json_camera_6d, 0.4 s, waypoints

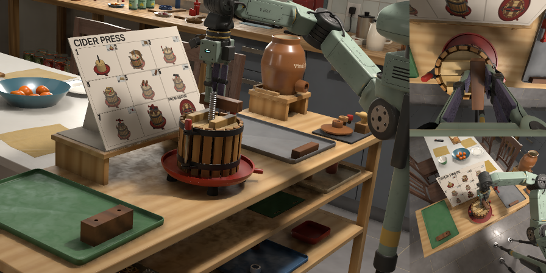R 22 -112 1725, -8 95 31, 58 -21 79, 27. Base. Camera 657, 8 -95 -31
{"arm": {"position": [0.022, -0.112, 1.725], "rotation": [-0.809, -0.242, 0.535, 0.582, -0.208, 0.786], "gripper": 0.027}, "base": [0.000, 0.000, 0.000]}

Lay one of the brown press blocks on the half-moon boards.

{"arm": {"position": [0.019, -0.099, 1.727], "rotation": [-0.810, -0.241, 0.535, 0.581, -0.205, 0.788], "gripper": 0.000}, "base": [0.000, 0.000, 0.000]}
